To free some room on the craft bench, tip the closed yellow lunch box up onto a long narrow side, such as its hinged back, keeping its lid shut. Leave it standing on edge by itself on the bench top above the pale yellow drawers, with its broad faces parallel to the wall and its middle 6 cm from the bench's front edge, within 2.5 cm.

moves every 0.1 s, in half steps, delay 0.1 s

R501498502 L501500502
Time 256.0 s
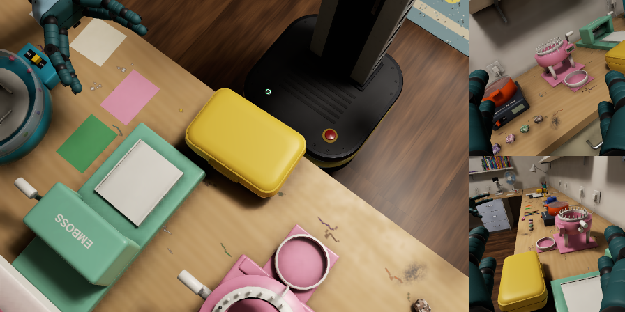C573 R446651335567507427426511433112t519434631i519566631m481566631r481434631e461676424 L603667294413507451458543580112t519566631i519434631m481434631r481566631e629682392

Rt500498499i500503499m500503499r500497499
Rt500490495i500511495m500511495r500489495
Rt500480489i500520489m500520489r500480489
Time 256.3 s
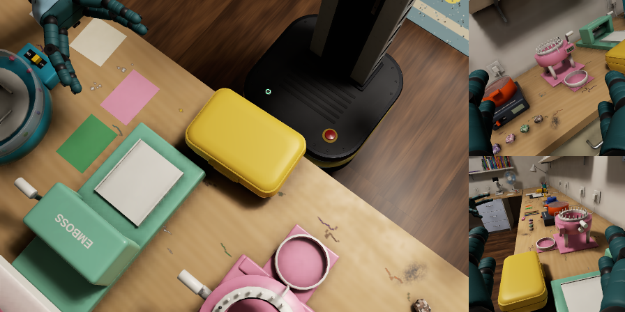C573 R446651335567507427426512433112t519433631i519567631m481567631r481433631e460676424 L603667294413507451458543580112t519566631i519434631m481434631r481566631e629682392

Rt500476484i500524484m500524484r500476484
Rt500482487i500519486m500519486r500481486
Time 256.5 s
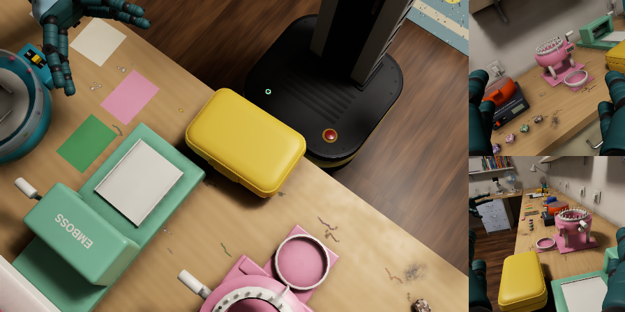C573 R446651335567507427426511433112t519415621i519583622m481583622r481417622e460676424 L603667294413507451458543580112t519566631i519434631m481434631r481566631e629682392

hold
hold
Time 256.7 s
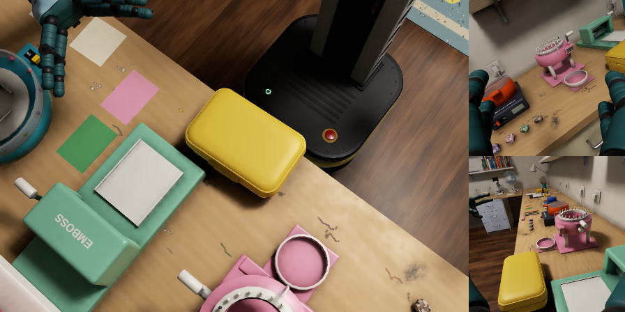C573 R446651335567507427426511433112t519407614i519591616m481591616r481409616e460676424 L603667294413507451458543580112t519566631i519434631m481434631r481566631e629682392

hold
R503500501
R511502499502498504500
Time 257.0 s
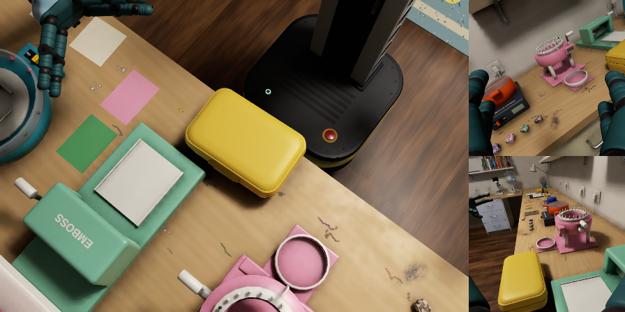C573 R446651335567507427426511433112t519406613i519594613m481594613r481406613e460676424 L603667294413507451458543580112t519566631i519434631m481434631r481566631e629682392

R524508495506498508500
R548516488513494518500
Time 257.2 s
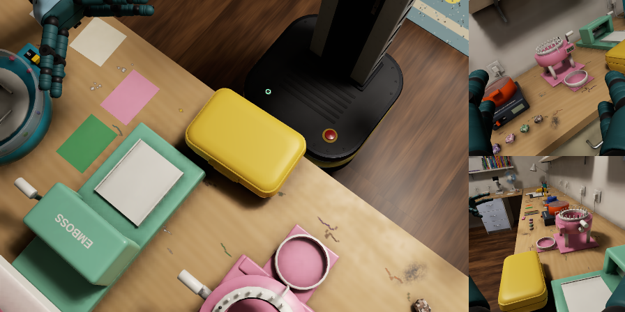C573 R447651335568508427427511433112t519406613i519594613m481594613r481406613e461676424 L603667294413507451458543580112t519566631i519434631m481434631r481566631e629682392

R567524482519492526500
R582530477524490533500
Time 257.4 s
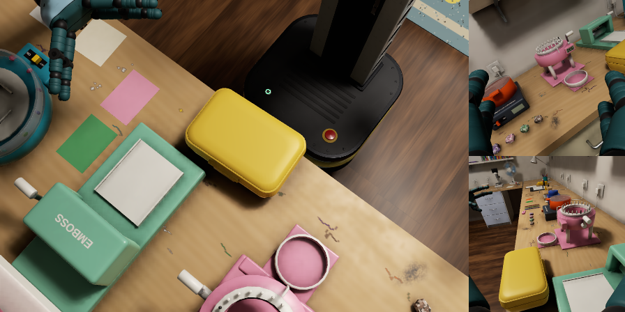C573 R451653334568515428427510432112t519406613i519594613m481594613r481406613e461677424 L603667294413507451458543580112t519566631i519434631m481434631r481566631e629682392

R585534475525490534500
R585536475525490534500
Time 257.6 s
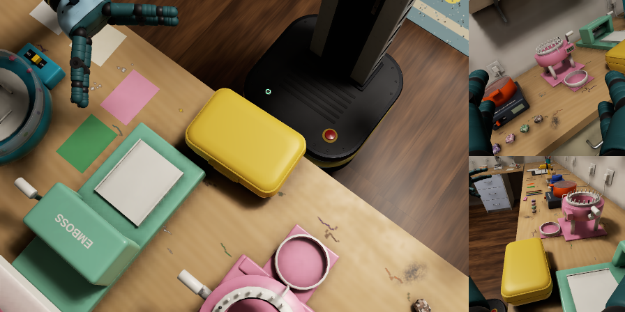C573 R458656332568527432428508431112t519406613i519594613m481594613r481406613e461676424 L603667294413507451458543580112t519566631i519434631m481434631r481566631e629682392

R585536475524490533500
R584538476524490533500e501492473 L501498502
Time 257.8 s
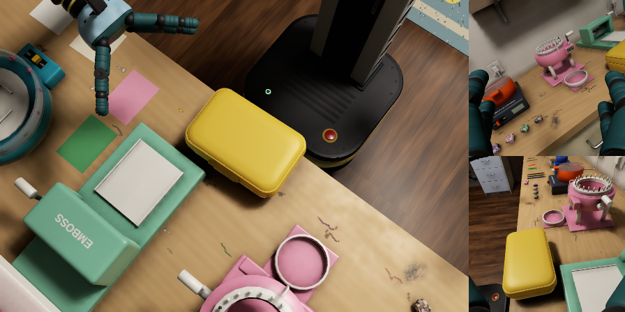C573 R465660329567538436429505429112t519406613i519594613m481594613r481406613e460676424 L603667294413507451458543580112t519566631i519434631m481434631r481566631e629682392

R584542476525490534500e504492467
R582544477525490534500
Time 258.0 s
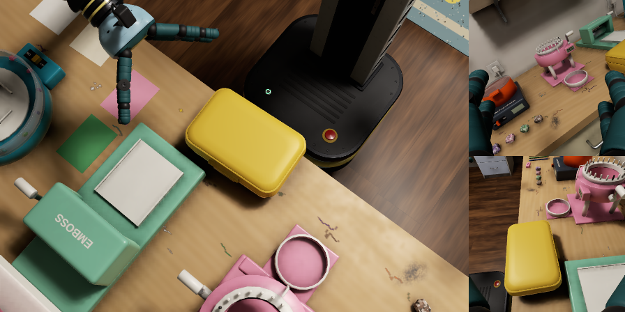C573 R473664327564549441431504428112t519406613i519594613m481594613r481406613e460675422 L603667294413507451458543580112t519566631i519434631m481434631r481566631e629682392

R580548477525490534500
R576552477525488534500
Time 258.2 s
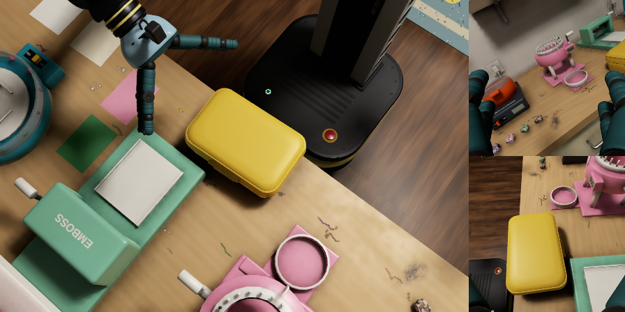C573 R480668325560560447433502426112t519406613i519594613m481594613r481406613e461675419 L603667294413507451458543580112t519566631i519434631m481434631r481566631e629682392

R571558477525488534500
R567562477525490534500
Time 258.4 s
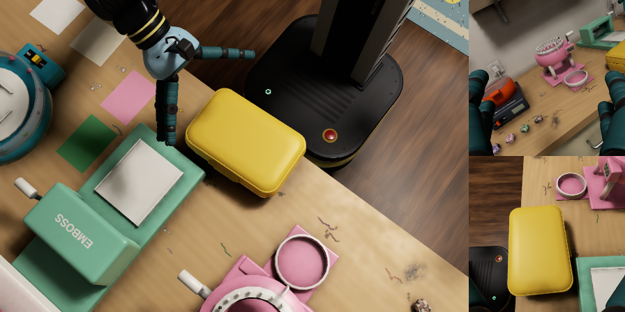C573 R486673323555570454435501424112t519406613i519594613m481594613r481406613e461673415 L603667294413507451458543580112t519566631i519434631m481434631r481566631e629682392

R561566480524490533500
R551566482522492532500e522490454
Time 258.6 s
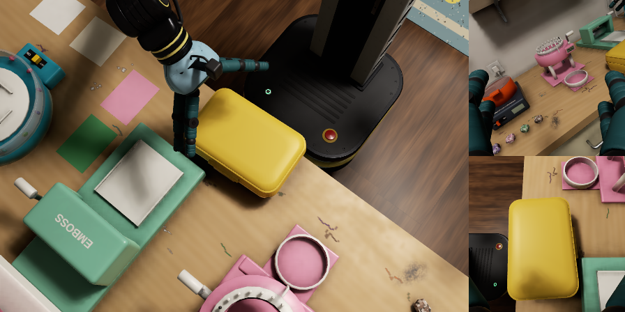C573 R492679321549578462438501422112t519406613i519594613m481594613r481406613e462672411 L603667294413507451458543580112t519566631i519434631m481434631r481566631e629682392

R538564486520492528500e523492460
R523550493515494522500
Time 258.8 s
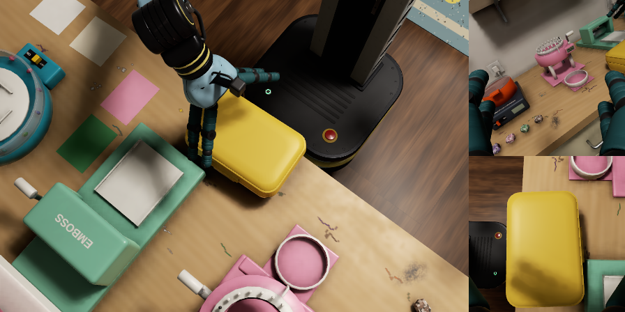C573 R497686319541586470440500420112t519406613i519594613m481594613r481406613e465670405 L603667294413507451458543580112t519566631i519434631m481434631r481566631e629682392

R512534497509496514500
R504516500503498507500
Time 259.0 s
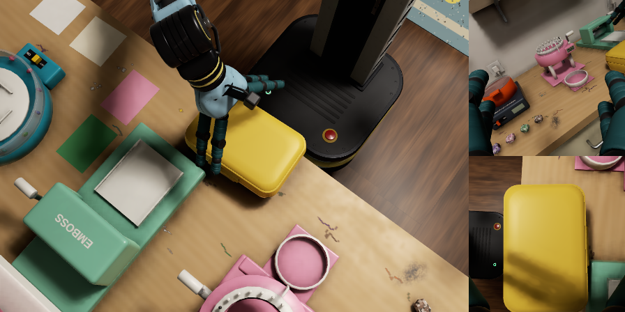C573 R498689319537589473441500419112t519406613i519594613m481594613r481406613e465670404 L603667294413507451458543580112t519566631i519434631m481434631r481566631e629682392

hold
R501500502
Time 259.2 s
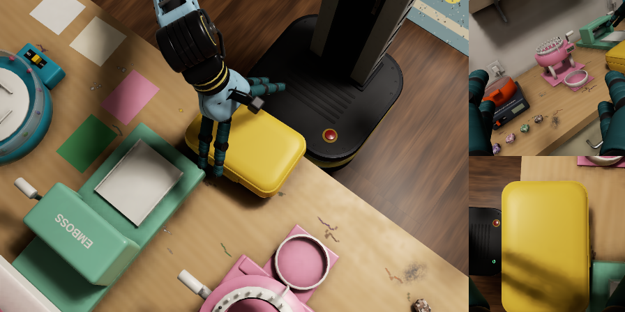C573 R498691319536590474442500419112t519406613i519594613m481594613r481406613e466670403 L603667294413507451458543580112t519566631i519434631m481434631r481566631e629682392

hold
R501500502500500500500
hold
R503512501
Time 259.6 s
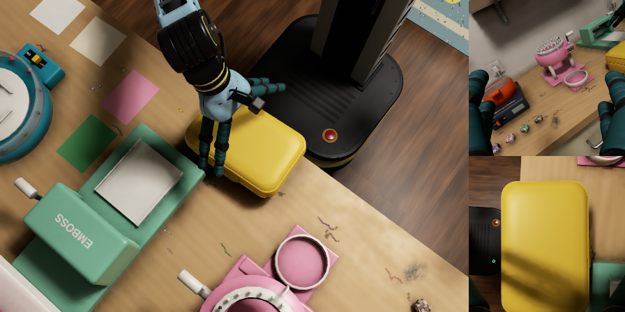C573 R498691319536590474442500419112t519406613i519594613m481594613r481406613e466670403 L603667294413507451458543580112t519566631i519434631m481434631r481566631e629682392

R504524500
R506546499
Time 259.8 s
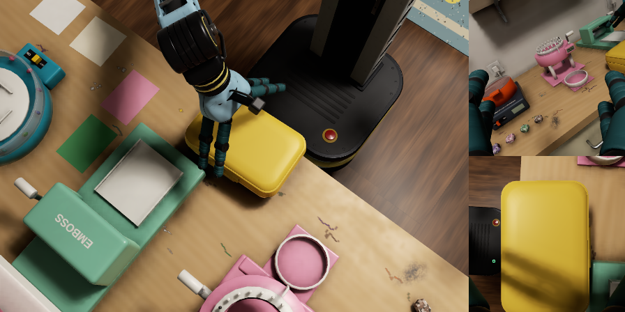C573 R498691319536590474442500419112t519406613i519594613m481594613r481406613e466670403 L603667294413507451458543580112t519566631i519434631m481434631r481566631e629682392

R508558498
R506564499500502500500
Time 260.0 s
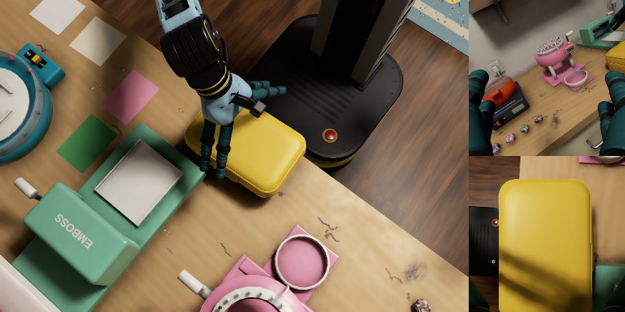C573 R499695318536590475442500419112t519406613i519594613m481594613r481406613e467671403 L603667294413507451458543580112t519566631i519434631m481434631r481566631e629682392

R504558500
R501544502e511516508
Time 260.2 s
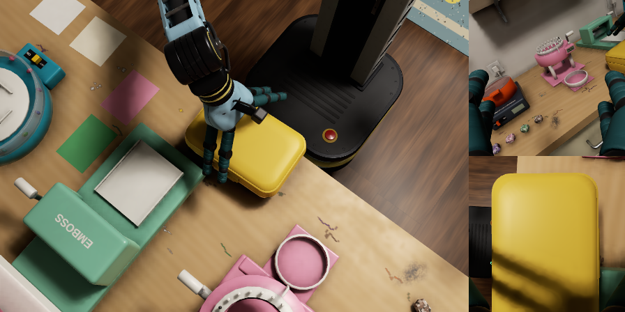C573 R500700318536590475442500419112t519406613i519594613m481594613r481406613e467672404 L603667294413507451458543580112t519566631i519434631m481434631r481566631e629682392

R499530503
hold
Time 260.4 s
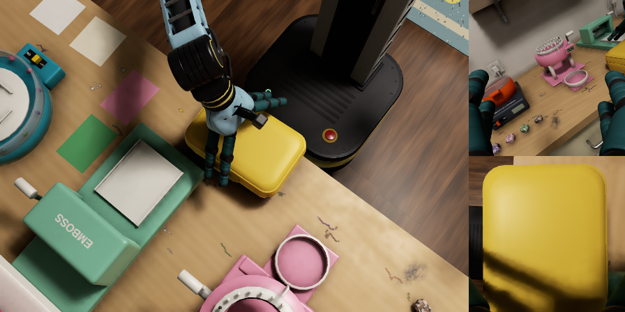C573 R500705318535590475441500419112t519406613i519594613m481594613r481406613e468673405 L603667294413507451458543580112t519566631i519434631m481434631r481566631e629682392

R501506502
hold
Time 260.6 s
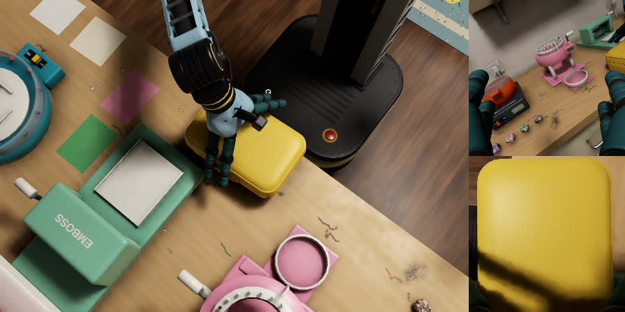C573 R500707318536590475441500419112t519406613i519594613m481594613r481406613e469674406 L603667294413507451458543580112t519566631i519434631m481434631r481566631e629682392

Rt500505504i500495504m500495504r500505504
hold
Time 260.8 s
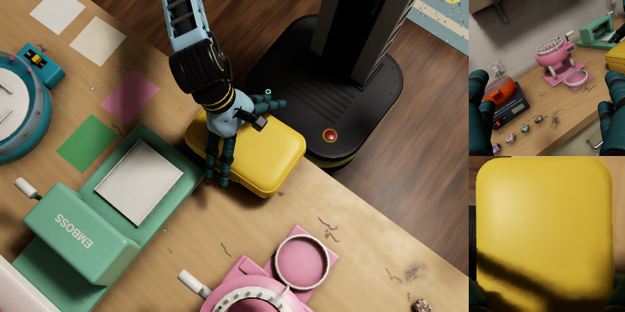C573 R500707318535590474441500419112t519406613i519594613m481594613r481406613e469674406 L603667294413507451458543580112t519566631i519434631m481434631r481566631e629682392

R499498503
Rt500503502i500497502m500497502r500503502
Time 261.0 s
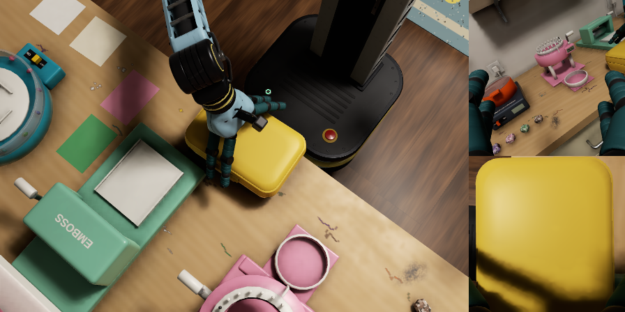C573 R500707318535590474441500419112t519410616i519591616m481591616r481409616e469674406 L603667294413507451458543580112t519566631i519434631m481434631r481566631e629682392

Rt500503502i500497502m500497502r500503502
Rt500503502i500497502m500497502r500503502
Rt500503502i500497502m500497502r500504502
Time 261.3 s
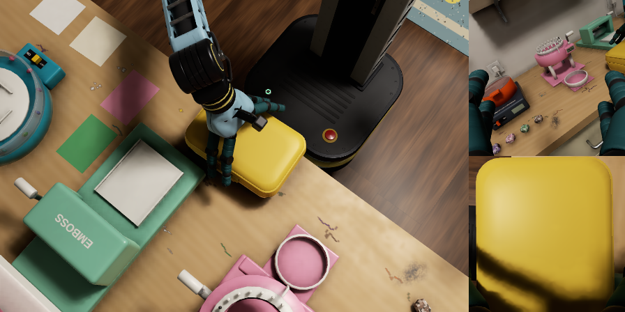C573 R500707318535590474441500419112t519414619i519587619m481587619r481413619e469674406 L603667294413507451458543580112t519566631i519434631m481434631r481566631e629682392

Rt500503501i500497501m500497501
Rt500503501i500497501m500497501r500504501
Rt500503501i500497501m500497501r500504502
Rt500505503i500495503m500495503r500505503
Rt500505503i500495503m500495503r500501500
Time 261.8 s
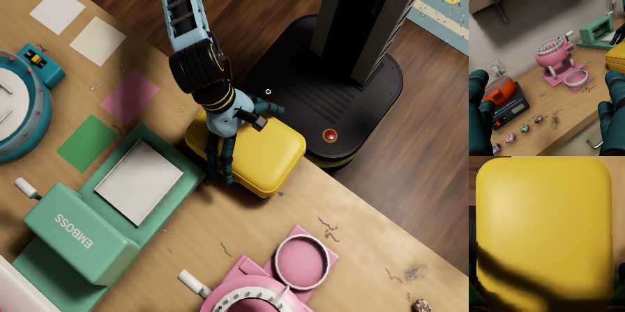C573 R500707318535590474441500419112t519417621i519583620m481583620r481418621e469674406 L603667294413507451458543580112t519566631i519434631m481434631r481566631e629682392

Rt500505503i500495503m500495503
Rt500505503i500494504m500497502
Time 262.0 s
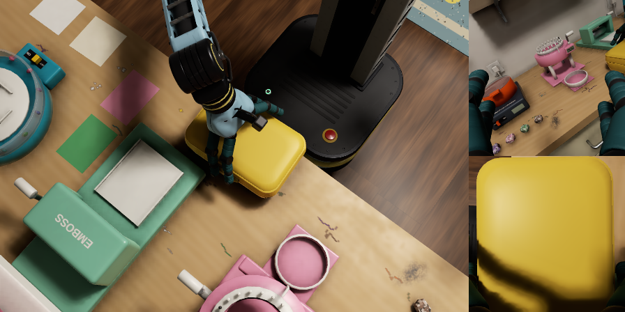C573 R500707318535590474441500419112t519421623i519581622m481581622r481419621e469674406 L603667294413507451458543580112t519566631i519434631m481434631r481566631e629682392

Rt500504503m500499500r500499500
Rt500503503i500496503r500499500
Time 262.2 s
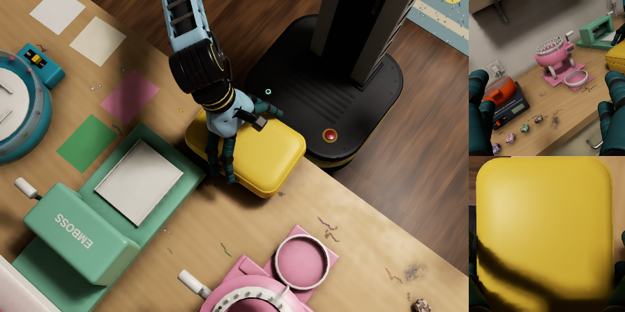C573 R500707318535590474441500419112t519423624i519578624m481580622r481419621e469674406 L603667294413507451458543580112t519566631i519434631m481434631r481566631e629682392

Rt500503502i500496503
Ri500495503m500501500
